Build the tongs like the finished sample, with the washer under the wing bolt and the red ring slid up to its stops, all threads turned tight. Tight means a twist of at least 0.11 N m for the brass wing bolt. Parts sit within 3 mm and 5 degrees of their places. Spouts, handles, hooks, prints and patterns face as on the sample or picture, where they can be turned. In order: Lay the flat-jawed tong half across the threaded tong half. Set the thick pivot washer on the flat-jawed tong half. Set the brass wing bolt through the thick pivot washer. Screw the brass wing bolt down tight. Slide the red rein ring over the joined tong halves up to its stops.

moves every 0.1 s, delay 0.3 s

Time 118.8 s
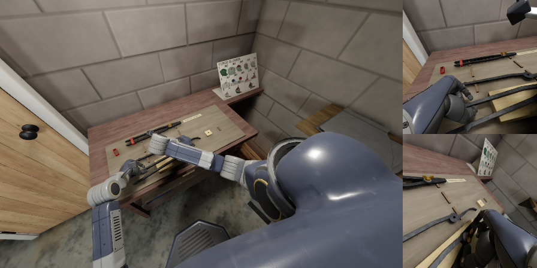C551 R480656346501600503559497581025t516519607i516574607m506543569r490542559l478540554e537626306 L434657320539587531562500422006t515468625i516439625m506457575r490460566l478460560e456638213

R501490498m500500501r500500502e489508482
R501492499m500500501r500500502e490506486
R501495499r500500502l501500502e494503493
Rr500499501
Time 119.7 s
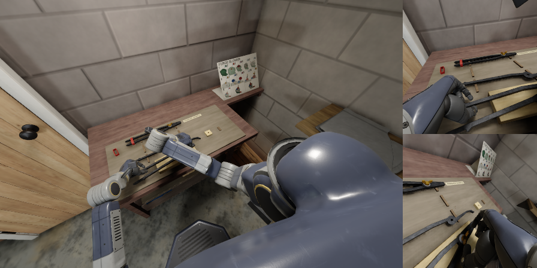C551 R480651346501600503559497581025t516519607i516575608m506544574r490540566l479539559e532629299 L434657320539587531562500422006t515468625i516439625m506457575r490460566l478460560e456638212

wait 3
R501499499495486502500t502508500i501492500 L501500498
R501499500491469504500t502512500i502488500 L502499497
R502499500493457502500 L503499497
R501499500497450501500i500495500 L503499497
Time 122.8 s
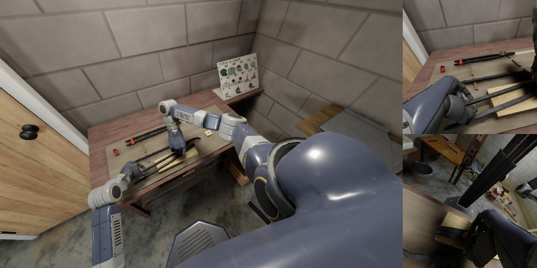C551 R479656347498600507530507405006t517532607i518563608m507543574r490540566l478539559e534597332 L436658318539587531562500422006t515468625i516438625m506457575r490460566l478460560e456638210

R500499500500554501500
R500500500500554501500
R501499500500554500500
R501499499500554500500t501500500
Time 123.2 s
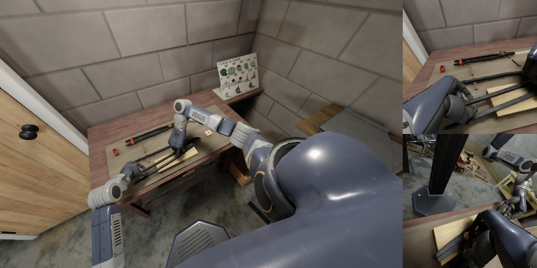C551 R479656347504600506457507410006t517531607i518563608m507543574r490540566l478539559e548606328 L436657318539587531562500422006t515468625i516438625m506457575r490460566l478460560e456638210

R501500499500554500500
R501500499500554500500
R501499499500554500500
R501499499500554499500i500499501
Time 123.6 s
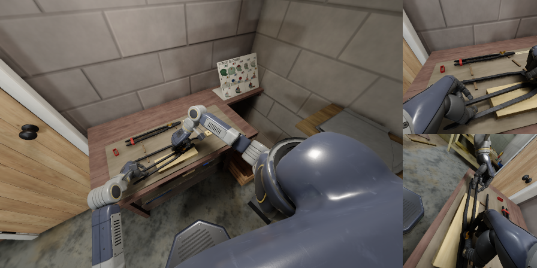C551 R479657347507600502405507471006t517531607i518563608m507543574r490540566l478539559e560619313 L436657318539587531562500422006t515468625i516438625m506457575r490460566l478460560e456638210

R501500498500554499500
R501500498501554499500t501501499
R501500498501554499500
R501500498500554499500i499500499e479499509
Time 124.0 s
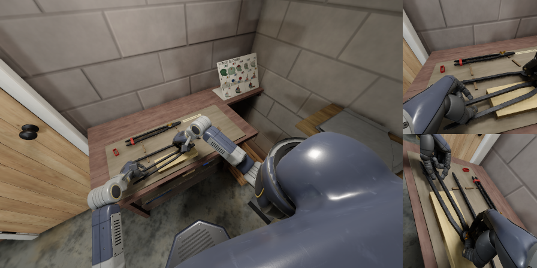C551 R480656347506600496413507549007t518531607i518563608m507543574r490540566l478539559e560630297 L436657318539587531562500422006t515468625i516438625m506457575r490460566l478460560e456638210

R500501498500554499500
R500500498500553499500
R500499498500547499500t500501500
R500499498500537499500e475490519
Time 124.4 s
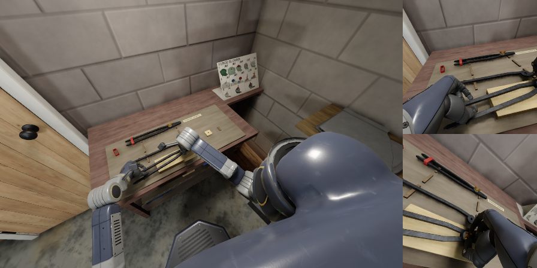C551 R480657347501600493477507597006t518531606i518562608m507543574r490540566l478539559e551633292 L436657318539587531562500422006t515468625i516438625m506457575r490460566l478460560e456638210

R500499499500521500500
R500499499500507500500
hold
hold
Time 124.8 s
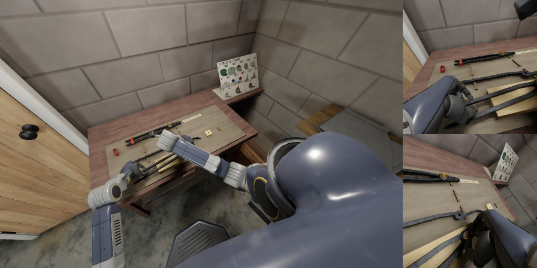C551 R480657346497600494544507589006t518532606i518562608m507543574r490540566l478539559e540630300 L436658318539587531562500422006t515468625i516438625m506457575r490460566l478460560e456638210

R501498499500484500500
R501496500500467500500i500499499
R501494500500455500500t500499500e528507486
R500491500500447500500t500499500e529505486
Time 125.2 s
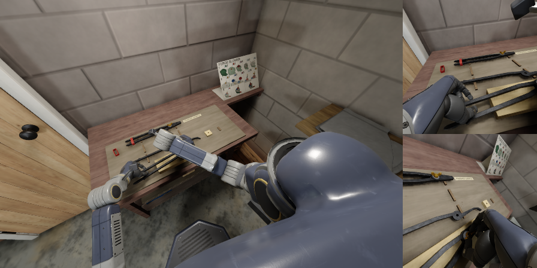C551 R480657346496600494550507587006t518532606i518563608m507543574r490540566l478539559e538629301 L436657318539587531562500422006t515468625i516438625m506457575r490460566l478460560e456638210

R500490500500443500500e527503488
R500491500500443500500e524499496
R499493500500443500500e522493508 L500500499
R499495500500442500500i500500501e520487521
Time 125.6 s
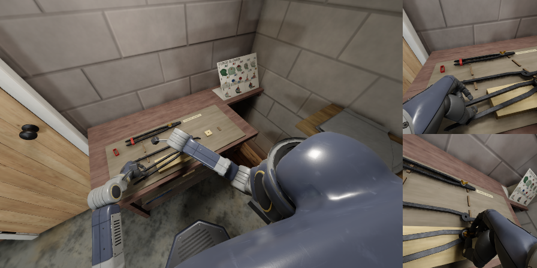C551 R480654347501600492489508599006t518532606i518562607m507543574r490540566l478539559e549632295 L436657318539587531562500422006t515468625i516438625m506457575r490460566l478460560e456638210

R499497500500442500500e517481530
R500498499500443500500
R500499499499443500500
R499500499499442500500
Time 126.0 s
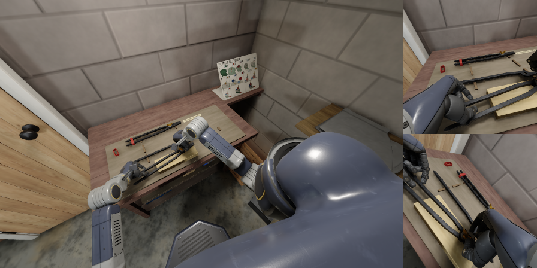C551 R479652347507600496417508555006t518531606i518562607m507543574r490540566l478539559e559629299 L436658318539587531562500422006t515468625i516438625m506457575r490460566l478460560e456638210

R498499498499442501500
R499499498499442500500
R499499498500442500500
R499500498500444501500
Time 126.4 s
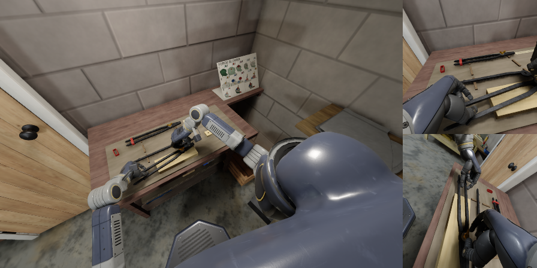C551 R479652347508600502404508473006t518531606i518562608m507543574r490540566l478539559e560618314 L436658318539587531562500422006t515468625i516438625m506457575r490460566l478460560e456638210

R499506498500454500500e469476519
R500511498500467500500
R501511499500488500500
R501510499500509500500
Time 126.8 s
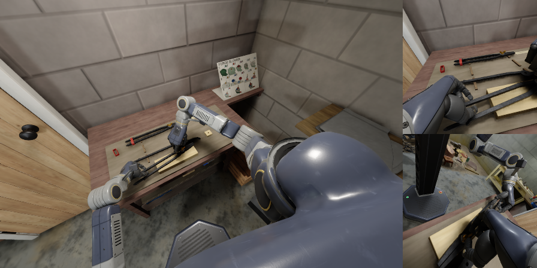C551 R479652347503600507459507409006t518531606i518562608m507543574r490540566l478539559e547606328 L436658317539587531562500422006t515468625i516438625m506457575r490460566l478460560e456638209

R501510498500530500500
R501508499500545500500t499499503
R501507499500552500500t499498505e534528474
R501506499500554500500t499497506e533529469
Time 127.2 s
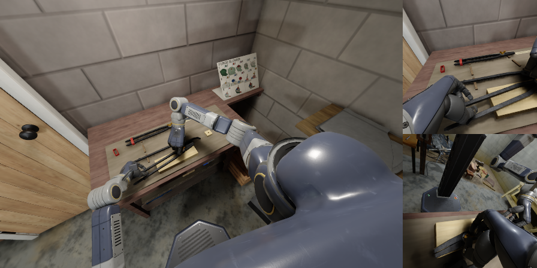C551 R479655347502600507479507402005t518533603i518562608m507543574r490540566l478539559e543602330 L436657318539587531562500422006t515468625i516438625m506457575r490460566l478460560e456638210

R501506499500555500500t499495507e527531464
R501506499500555501500e520531460
R501507499500554501500t500493508
R501507499500554500500t500492509
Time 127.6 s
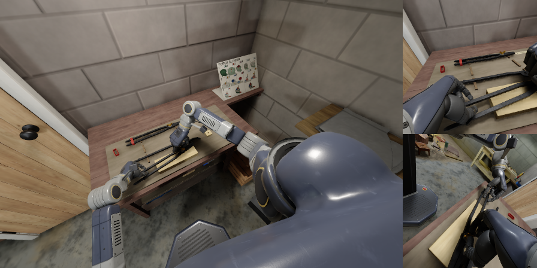C551 R479655348506600504420508440002t517535601i518562608m507543574r490540566l478539559e556613321 L436658318539587531562500422006t515468625i516438625m506457575r490460566l478460560e456638210

R501507499501554500500t500491510
R501507499501554500500t500489510
R502507499500554500500t500488510
R502508499500554500500t500487510
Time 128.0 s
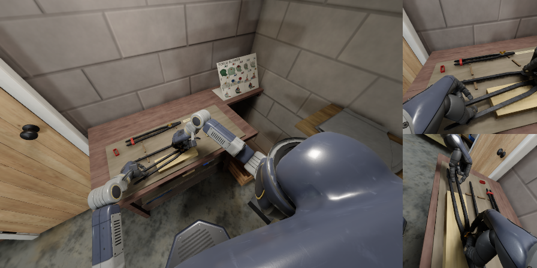C551 R479655348507600498401508515002t517536602i518562608m507543574r490540566l478539559e561625305 L436658318539587531562500422006t515468625i516438625m506457575r490460566l478460560e455638210

R502508498500554500500t500487510e481507490
R502509497500554499500t499487509e480502503
R502509497500554499500t499486509i500500499e476498512
R503509497500553500500e473495515
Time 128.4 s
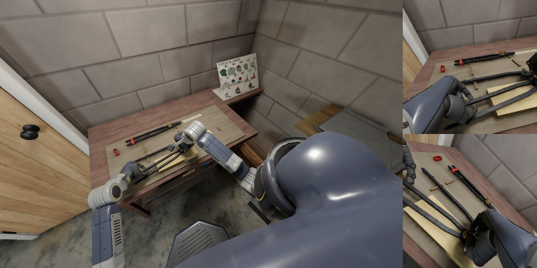C551 R479655348504600494442507581003t518535604i518562608m507543574r490540566l478539559e555632294 L436658318539587531562500422006t515468625i516438625m506457575r490460566l478460560e456638211

R503509497500547500500t499491507e473494513
R502510496500538499500t499496502i500497499m499500500r500500499e476494510
R502510496500522499500t499500500i500495498m499500498r500500497l501500498
R502509497500508499500t499502500i501493497m500500497
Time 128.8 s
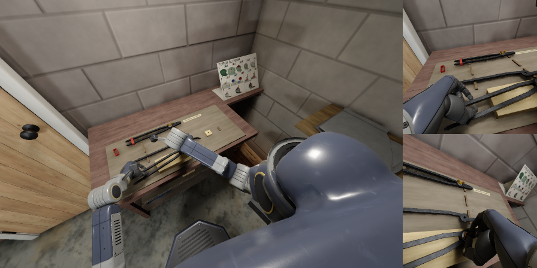C551 R479654348498600493516507598005t518533605i518563608m507543574r490540566l478539559e545630299 L436658318539587531562500422006t515468625i516438625m506457575r490460566l478460560e456638211

Ri501494498m500500497r500500497l501501497
Rt499501503i501494498m500500497r500500497
R503505499500498500500t499499504i501496499m500500497r500500497l500500498
R501503501500485500500i500502501m500500497r500500497l500500498
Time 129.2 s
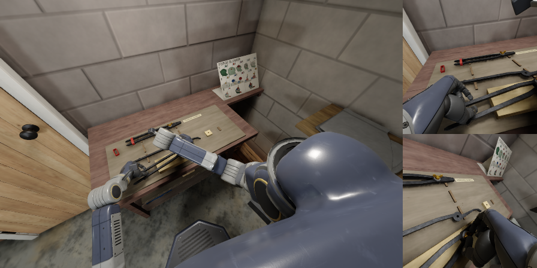C551 R479655347496600494549507587003t519534601i518561607m506543572r490540564l479539558e538628302 L436658318539587531562500422006t515468625i516438625m506457575r490460566l478460560e456638210

R499501503499470500500t498495506i499506503m500500502r500500502l500500502
R499499502499457500500t498494506i499506502l500499503
R499497501500459501500t498492507m500500506r500500503e525506487
R500496500501478501500t500497503r500500502l500500502
